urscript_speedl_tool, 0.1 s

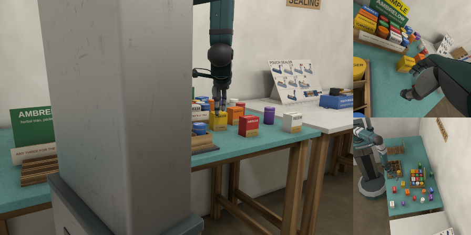R 156 209 932, 0 100 6, 32 -5 94, 51, tips 15 14 124, 21 79 125, 4 80 125. Base. Camera 322, 0 25 97, 100 0 0

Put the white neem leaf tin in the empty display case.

speedl(in_tool([-0.123, 0.236, 0.011, 0.07, -0.03, 0.17]), a=5)
rq_move(120)
set_thumb([0.000, 0.000, 0.000])
set_index([0.000, 0.000, 0.000])
set_middle([0.000, 0.000, 0.000])
set_base([0.000, 0.000, 0.00])
